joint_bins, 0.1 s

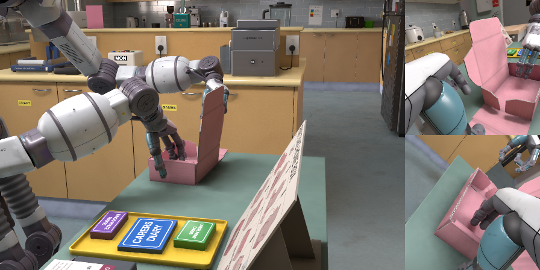R joints 25 26 -28 114 47 -74 -45, 549 -59 831, 21 -4 -98, 21 98 1, 80, tips 22 11 153, 30 109 155, 6 113 154. L joints 31 40 -13 89 98 -72 -42, 633 258 894, -15 -50 -85, -60 73 -32, 40, tips 22 -17 146, 22 -99 147, 9 -54 93. Torso joints 540. Base. Camera 820 -1329 1269, -13 96 -26, 99 13 -2

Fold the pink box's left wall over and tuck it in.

127 128 128 128 127 128 129 155 128 129 128 128 127 128 128 127 128 128 127 130 126 131 127 118 82 128 128 128 128 128 128 128 128 128 128 128 128 128
